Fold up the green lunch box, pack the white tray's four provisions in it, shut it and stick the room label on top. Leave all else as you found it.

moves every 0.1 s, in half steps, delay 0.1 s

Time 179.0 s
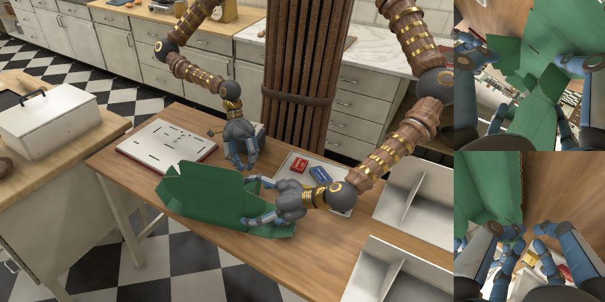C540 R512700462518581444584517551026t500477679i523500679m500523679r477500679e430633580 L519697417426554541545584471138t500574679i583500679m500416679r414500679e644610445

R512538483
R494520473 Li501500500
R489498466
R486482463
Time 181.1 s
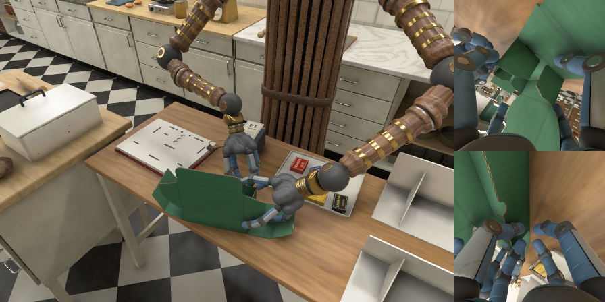C540 R510702445517581444584517551029t500474680i523500679m500523679r477500679e434634566 L515698416426564521560577477137t500573679i584500679m500416679r414500678e648599440

R482486555500506500500t500476499i517500500m500517500r483500500
R467486560501506498500t500485498i519500500m500519500r481500500
R439490554502510496500t500493499i516500500m500515500r484500500e470480566
R413494546502512495500e467472568
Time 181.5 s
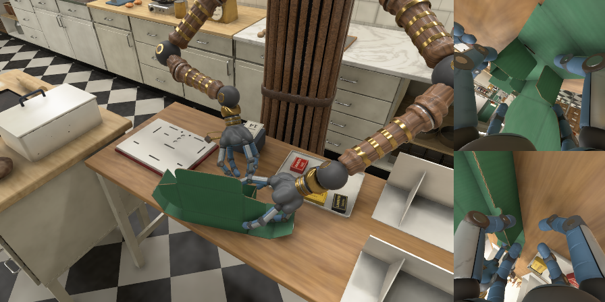C540 R506699456515581443587517547070t500450679i540500679m500540679r460500678e431633577 L515698416426565520561576477137t500573679i588500679m500416679r414501678e648599440

R402494543504512495500t500501500e463462567
R400494543504512495500
R402494542502514495500
R402494542502514495500
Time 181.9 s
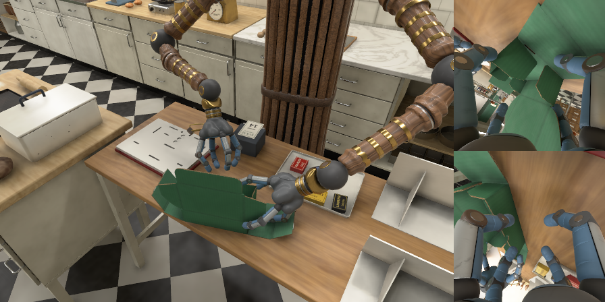C540 R485698465513582444591513539080t500450679i550500679m500549679r450500678e423626593 L515698416426565520561576477137t500573679i588501679m500416679r414501678e648599440

R402494543504512495500e475454557
R402494543503512497500
R402494542503514497500
R403494540502514495500
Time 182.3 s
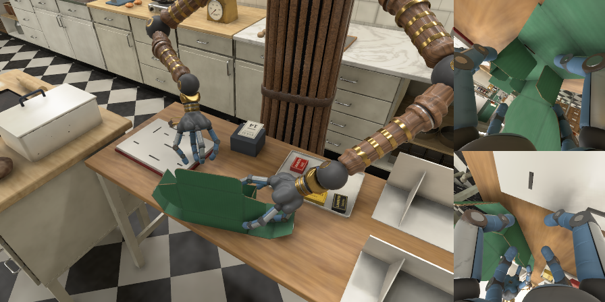C540 R463697474510582444595509530080t500450679i550500679m500549679r450500678e418616608 L515698416427565520561576477137t500573679i588501679m500416679r414501678e648599440

R402494524504514491500
R404496503503514488500e476454500
R416500467503516479500e474466464
R424502435503518473500e472472430
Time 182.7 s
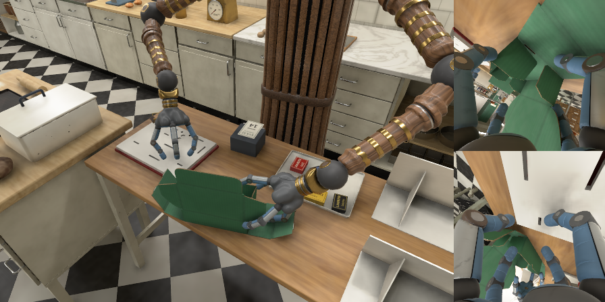C540 R441696479509583445598502519080t500450679i550500679m500549679r450500678e413604614 L515698416426565519561576477137t500573679i588501679m500416679r414501678e648599440

R429502420502516470500e476480417
R434500418502516470500
R437502421502518472500
R447506428501516474500
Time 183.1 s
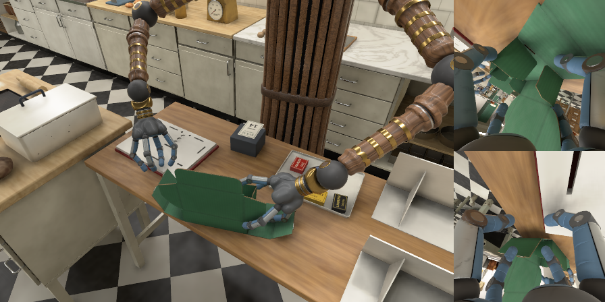C540 R425697463521581445598479506080t500450679i550500679m500550679r450500678e408600598 L515698416427565520561576477137t500573679i588501679m500416679r414501678e648598440

R479516449499510482500
R510522472
R518514490500502500500
hold
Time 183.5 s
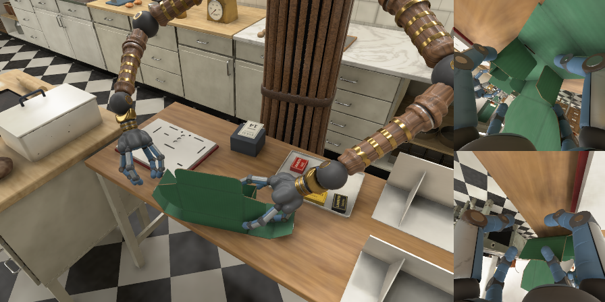C540 R420700450528578444594465499080t500450679i550500679m500549679r450500678e411607587 L515698416427565520561576477137t500573679i588501679m500416679r414501678e648598440

hold
R502500501
hold
hold
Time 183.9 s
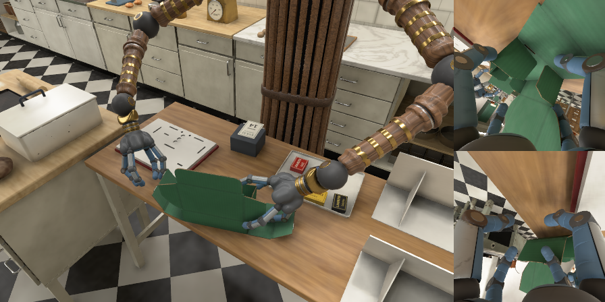C540 R421700450527578444594466498080t500450679i550500679m500549679r450500678e411607587 L515698416427565520561576477137t500573679i588501679m500416679r414501678e648598440

L499508506498500504500t500508500i488499501m500507500r510499501
L501508507496500505500t500499500i474499500m500521499r523499500
Lt500489500i461500498m500534497r536499498
L498506505i466500497m500527497
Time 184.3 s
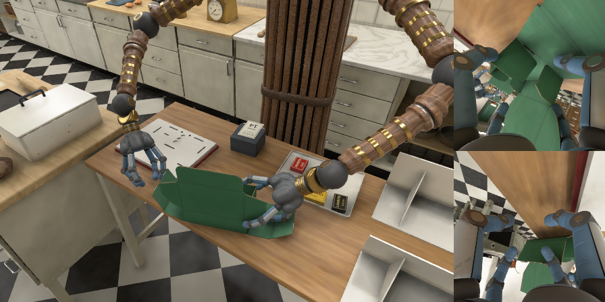C540 R421701450527578444594466498080t500450679i550500679m500549679r450500678e411607587 L515699416426565518561576476129t500571679i583500679m500423679r419500679e649599440

Lt500489498i472500496m500518497r529501496
L501500503t500507500i496501500m500484502r505502500
Lt500515501i501501500m500475503r499502500
Lt500520501i507501499m500471502r493502500
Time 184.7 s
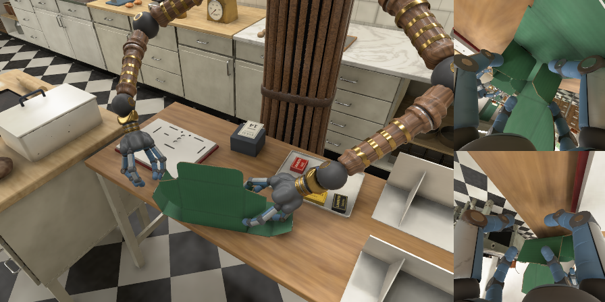C540 R421701450527578444594466498080t500450679i550500679m500549679r450500678e411607587 L515699416425564519560576476094t500561678i575499679m500448677r425499679e649600441

Lt500517500i508501499r493502500
Lt500519499i505500499r494501499
Lt500521500r498500500
L502500501t500522499i497498500r500499500
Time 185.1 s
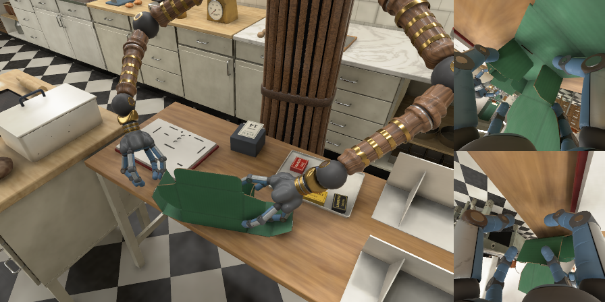C540 R421701450527578444594466498080t500450679i550500679m500549679r450500678e411607587 L515699416425564518560577476131t500570678i586502678m500420679r416502679e649600441

Lt500524499i496498501r501498500
L504502500t500525498i494497501r502498500
Lt500527498i493496501r503497500
Lt500528498i492495501
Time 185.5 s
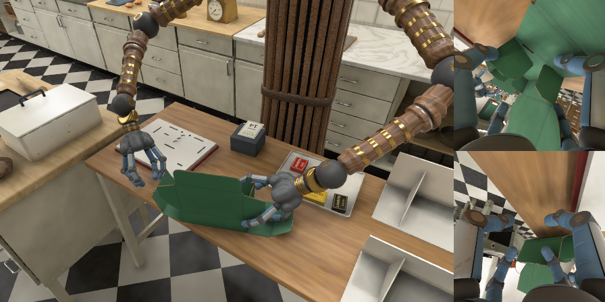C540 R421701450527578444594466498080t500450679i550500679m500549679r450500678e411607587 L514698416425564519559577476135t500573678i587503678m500419679r415502678e649600441

Lt500529498i492495501r504497501
Lt500530498i491494501r504497501
Lt500532497r505497501
Lt500533496i491493500
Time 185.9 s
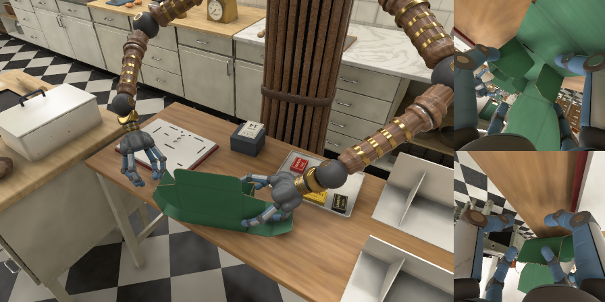C540 R421701450527578444594466498080t500450679i550500679m500549679r450500678e411607587 L514698417425564519559577476136t500575679i584503679m500419679r416501679e649600441

L507512499t500534496i492492500
L509516500498498499500t500535495i492492500r504497500
L509516500t500536495i492492500
Lt500538494i492492500r505498500
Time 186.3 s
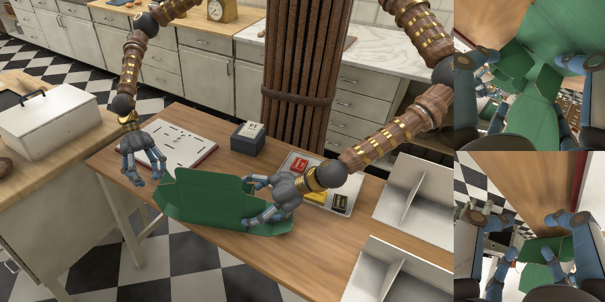C540 R421701450527578444594466498080t500450679i550500679m500549679r450500678e411607587 L515698417425564518559577475136t500574679i582501679m500419679r417499679e650600441

L507514499t500540494
Lt500541493
R502496496t500502500i497500500m500497500r502500500 Lt500542493
R491488481500494500500t500508500i492500500m500492500r508500500 Lt500543493
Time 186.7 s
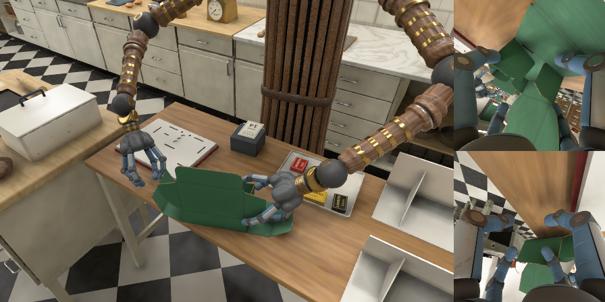C540 R421701450527578444594466498080t500450679i550500679m500549679r450500678e411607586 L515698417425564518559576475136t500574679i582500679m500419679r418499679e650600441

R485480469499486502500t500512500i488500500m500488500r511500500 Lt500543492r504499500
R504480500500482511500t500512500i488500500m500488500r511500500 Lt500544492
R529484544496482523500t500512500i488500500m500488500r511500500e484468536 Lt500545491
R545486575496482529500t500512500i488500500m500488500r511500500e480460568 Li493492500
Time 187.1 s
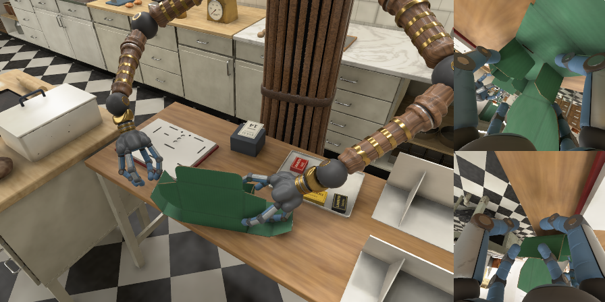C540 R419698448530579446595469506058t500461679i540500679m500539679r459500679e411606583 L515698417426564519560576475136t500575679i582501679m500419679r418499679e650599441

R556488591495482531500t500512500i487500500m500488500r512500500e485464577 Lt500546491r504500500
R559490592495482531500t500505500i493500500m500494500r512500500
R562492587496482529500t500505500i494500500m500494500r505500500
R576496560496482523500i496500500r505500500 Lr503499500
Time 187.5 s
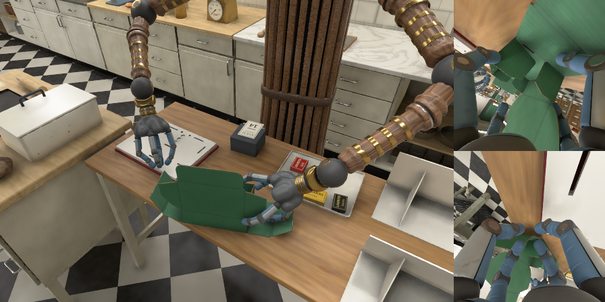C540 R431695469516582446597495522032t500474679i526500679m500526679r474500679e407598600 L515698417426564518559576474138t500576678i581500679m500419679r419500679e650599441

R590500529497482516500t500505498i493500497m500493497r505500497
R599504499499484513500t500501500i498500500m500498500r502500500
R603506476499484508500 Li494493501
R605508466498484504500i502500501m500502501e517548453
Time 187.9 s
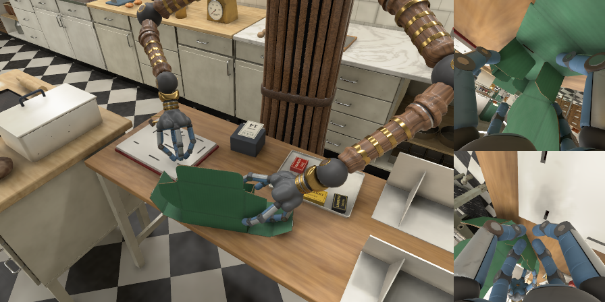C540 R451695474513583445594508534024t500478678i522500678m500522678r478500678e411604607 L515698417426564518560576474138t500577678i581500679m500419679r419500679e649599441

R604508468498486504500 Lr502499500
R604506468497486503500
R604506468496486505500
R604506468496486505500e529548441
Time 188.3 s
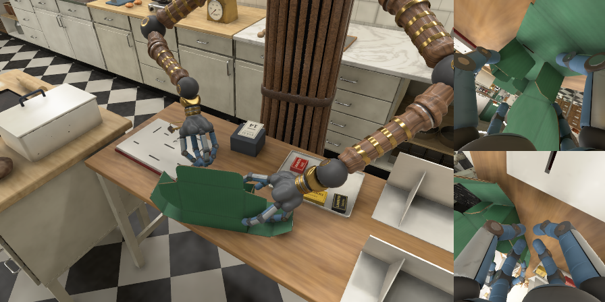C540 R473697466517582445589511544026t500477679i523500679m500523679r477500679e415614597 L515698417426564519560576474138t500577678i582500679m500419679r419500679e649599440

R604506468496486505500e532546440
R598506467498486505500e531540437
R589506468498488504500e531536437
R568510465497492501500
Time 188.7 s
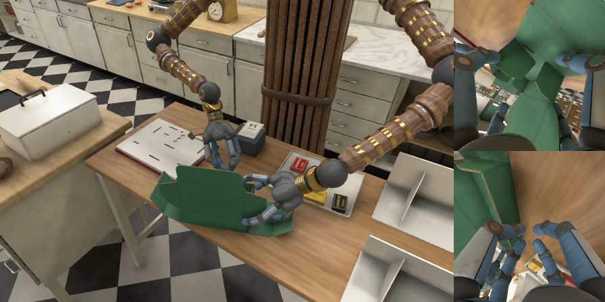C540 R495699459520581445583516553026t500477679i523500679m500523679r477500679e422624584 L515698417426564519560576474138t500577678i582500679m500419679r419500679e649599440

R545512463
R525512463 Lr501499500
R514510465500500500500 Li493494500
R503504469
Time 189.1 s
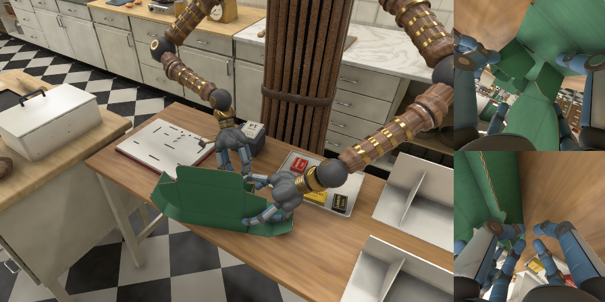C540 R504701451521581445582516555026t500477679i523500679m500523679r477500679e427629573 L515698417426564519560576474138t500577678i582500679m500419679r419500679e649599440

R498500475
R496498485
Lt500544491i496494500
hold
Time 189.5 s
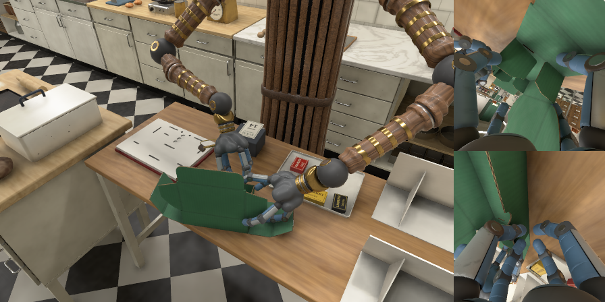C540 R504702447521581445582516555025t500479678i523500679m500523679r477500679e428629568 L515698416426564518560576475138t500577678i578499679m500419679r418500679e649599440

Rt500498501 Li498495500
R500500500499502502500 Lt500546490i501495500m500497500r500499500
R501500498499510502500t500497501 L507518503503498499500t500547490i502495500r499499500
R502502495500520500500 L511518505503500497500i503495500
R502504495500524500500 L511520509505502498500t500546490i503497500
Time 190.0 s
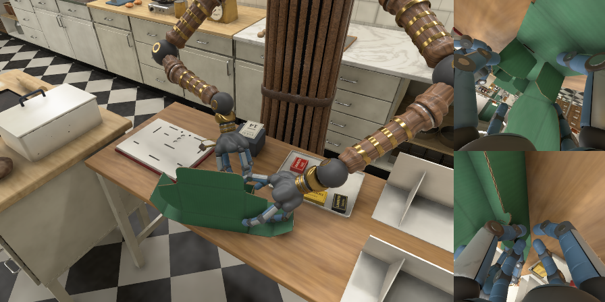C540 R504702447518581444585517551024t500479678i523500679m500523679r477500679e430630569 L515697416426565519560576475142t500578678i580497679m500417679r417500679e649599440

R502504495499524502500t500496502e543542511 L510522511507502499500r500499501
R502502496499516502500 L508522512i503500500
R501500498r499498500 L508522512504496500500t500518499i496504500m500504500r505500501
L503524512504492500500t500504500i490505500m500509500r511500500
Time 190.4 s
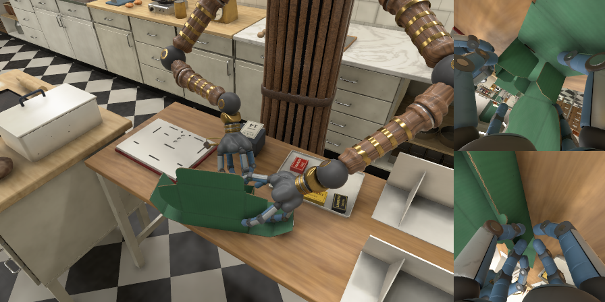C540 R504702446510581442591517539027t500476679i523500679m500523679r478502678e437638571 L515697416427565521560576475144t500580679i583495679m500416679r415500679e649599440

Rt500499500r499497501 L498524514507490499500t500498501i484504500m500515500r517500500
Rr498497501 L491518516508486501500
Rt500501500 L486514516507486503500t500502501i492500500m500508500
Rr496499502 L487510514505490502500t500505501i497500500m500502500r508502500
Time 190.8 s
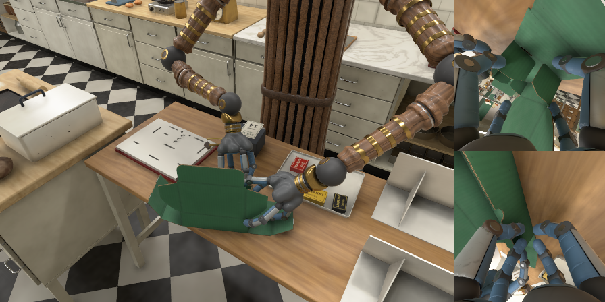C540 R504702445510581442591517539028t500475680i523500679m500523679r480499678e437638571 L515699416426566515563575480121t500569678i570500679m500429679r424498679e649597439

Rt500502499 L489508515503492503500t500508501i501500500m500498500r506502500
Rr495500502 Lt500510501i503500500m500496500r504502500
Rr494500503 L497508507t500511501i505500500m500495500r503502500
Rr494500503 L497508507r502501500
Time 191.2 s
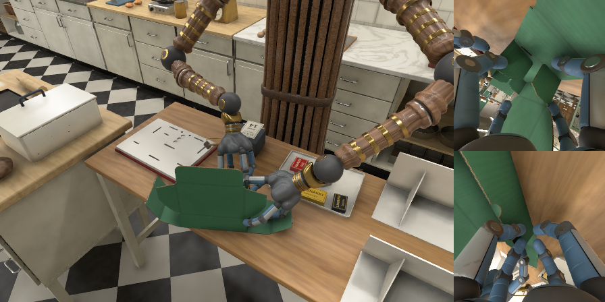C540 R504702446509581442591517539026t500477679i523500679m500523679r480499678e437638571 L514700417425565512564575485119t500567678i568501679m500429679r424499679e648595439

Rr494501503 Li505499500m500497500
Lt500512500m500498500r501501499
Rr494501502 L499510506503502503500t500513500i506499500m500496500r499501499
Rr493500502 L504512506503506503500t500516501i511499501m500492500r495501500
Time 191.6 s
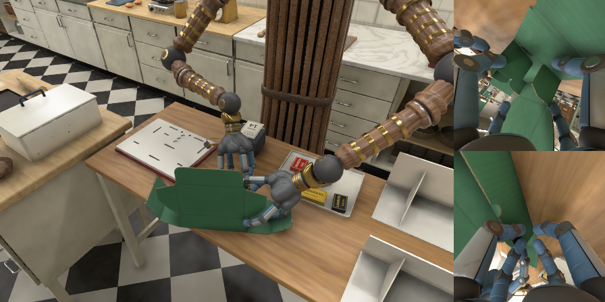C540 R504702446509581442591517538026t500477679i523500679m500523679r479500679e437638571 L514700417425566512564575485122t500568678i570501679m500426679r423499679e648595439

R498502499 Lt500518501i514499500m500490500r493501500
R497500501 L504510506501504503500t500520501r495501500
R495500502 L506510507t500524500r497500500e500522509
R493500501r495499502 L505510509t500528500e501516507
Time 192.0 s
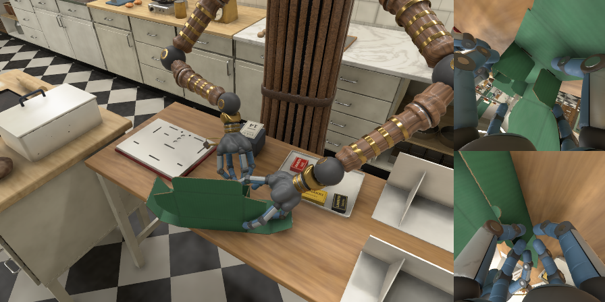C540 R503702446509581442591517539026t500477679i523500679m500523679r476501679e437638572 L514700417426565515563576483131t500566678i584500679m500416679r413501678e648598440

R491500500r496498502 L504510511t500532500r501499501e501516507
R491500500r497496502 L506510511t500535499r502499501e501516507
R493500501 L505512513t500538497r503499501
R493500501r498495501 Lt500540496r504498500
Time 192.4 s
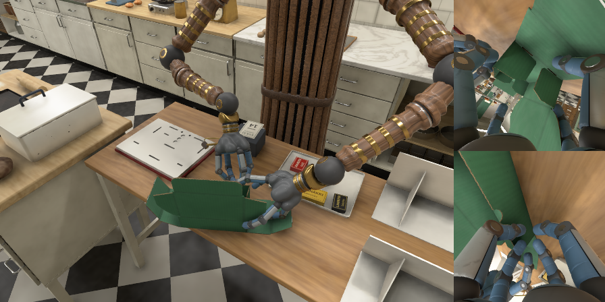C540 R502702446510581442591517539026t500477678i523500679m500523679r475503680e436637572 L514699418425565515562576482134t500569679i585500679m500415679r412501679e649597439

Rr499495501 L505516513t500543495r505497500
Lt500545494
Rr499495500 L505518513t500546493r505497500
Lt500548491
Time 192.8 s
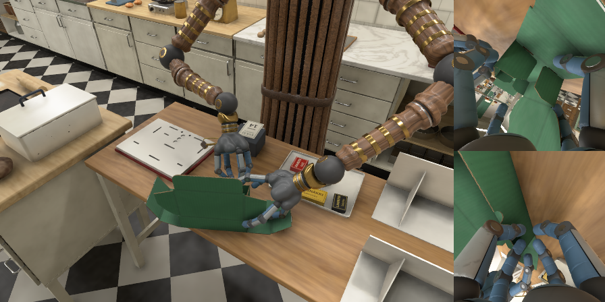C540 R501702446510581442591517539026t500477678i523500679m500523679r476500680e435637572 L514699418425564514562576482136t500571679i585500679m500415679r413501679e649597439

Rr499496500 Lt500549490r504497500
Lt500550490r504496500
hold
Lt500549490
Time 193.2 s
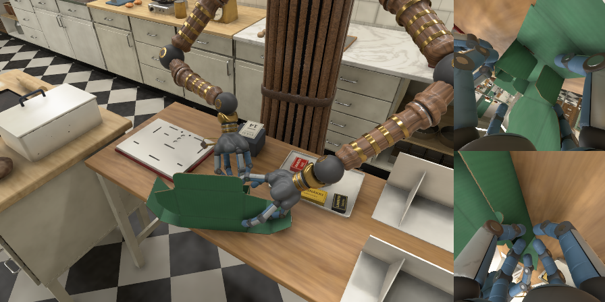C540 R501702446510581442591517539026t500477678i523500679m500523679r477499679e435637572 L513698418425564514562577482139t500574678i585500679m500415679r415501679e649597439

Rr498498501 L511518514505502498500t500549490
L510514516t500550490
L509514515505500498500
L509516515t500547490r503498501
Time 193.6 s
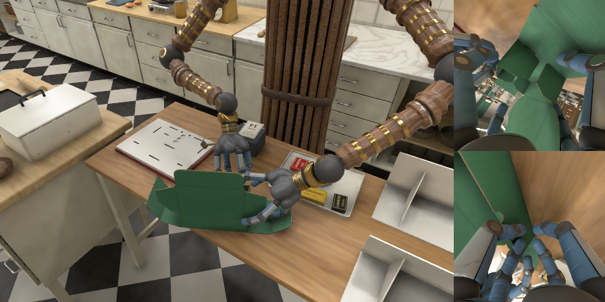C540 R501702446510581442591517539026t500477678i523500679m500523679r477499679e435637572 L513697418425564515562577482143t500579678i585500679m500415679r415499679e649597439

L507518514504496500500t500546489
Rr498498501 L504520515504492500500r503499501
Rr498499501 L500522515504490500500t500517499i495500500m500504500r505501500
L498524514506490501500t500503501i490500500m500509500r510501500
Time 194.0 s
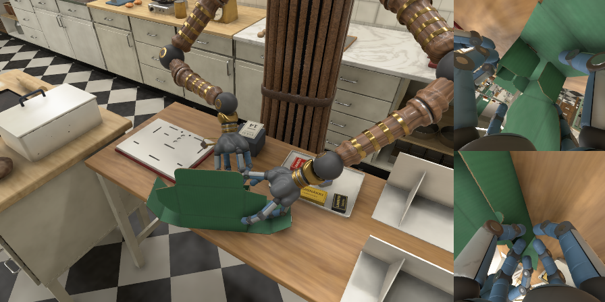C540 R501702446510581442591517539026t500477678i523500679m500523679r477499679e435637572 L513697419425564512562576484147t500582678i585500679m500415679r416498679e649594438

L495526515506490501500t500499501i488500500m500512500r512502500
L487520518507490503500t500503501i494500500m500506500r508501500
Rr496500502 L484516515t500505501i496500500m500504500r508501500
L491516511505496504500t500508501i499500500m500499500r505501500
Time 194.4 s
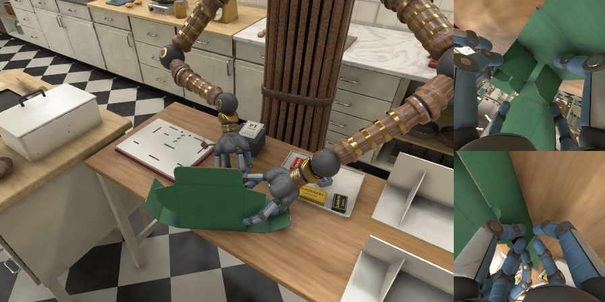C540 R501703446510581442591517539026t500477678i523500679m500523679r479499678e436637572 L512699419425566507565575489126t500571678i575500679m500425679r421499679e646590436

L493516510t500510501i500500501r504501500
Rr496501502 L493512510t500512501i501500500m500497500r502501500
Lt500513501i502500500
Lt500514501m500497500r501501500
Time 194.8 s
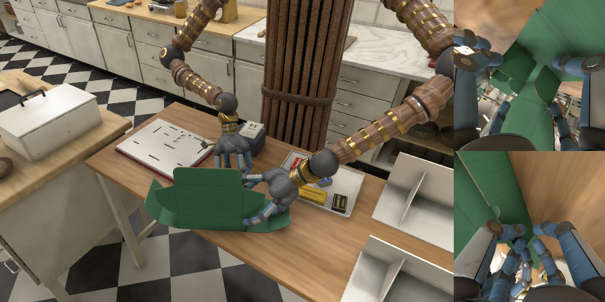C540 R501702446509581442591517539026t500477678i523500679m500523679r478499679e436637572 L512700419425566507565575490124t500568678i576501679m500425679r421499679e645590436

Rr496501501 Li502499500
Rr495501501 Lm500498500
Lr502501500
Rr495500502 Lt500514501
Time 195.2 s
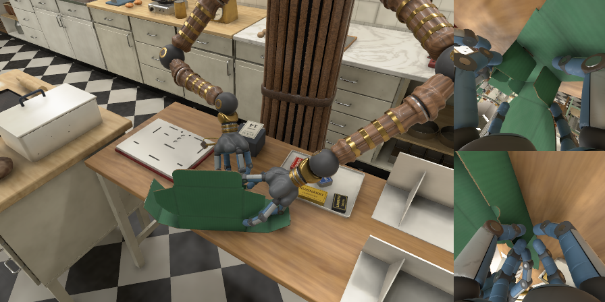C540 R501702446510581442591517539026t500477678i523500679m500523679r478500678e435637573 L512699419425566507566575490127t500568678i578500679m500422679r419499679e645590436

L498510510502504505500i501500500m500499500r502501500
L503506508499506506500i503500500m500498500r501500500
R497500501 L506504507499508506500t500513501i504500500m500497500r500500501
R496500500r496499502 L505504504502508505500t500510501i499500500m500501500r506499501
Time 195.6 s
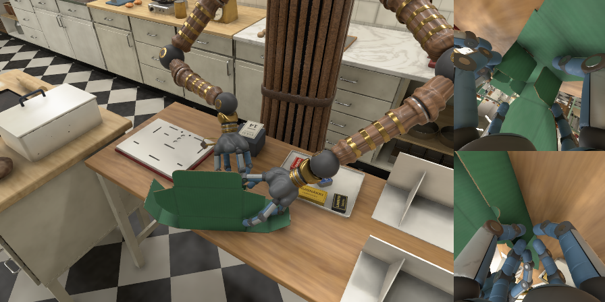C540 R501702446510581442591517539026t500477678i523500679m500523679r477501679e435637573 L512699419425566509565575488128t500569678i579500679m500421679r417501678e646591436

R493500501 L505504504t500518501i503500500m500497500r502499501
R491500500 L505504504501504503500t500521500i503500500m500497500r502499500
R490500502r498497501 L504504506499502502500t500524499m500496500
R490500502r498496501 L504506506t500526499r502498500
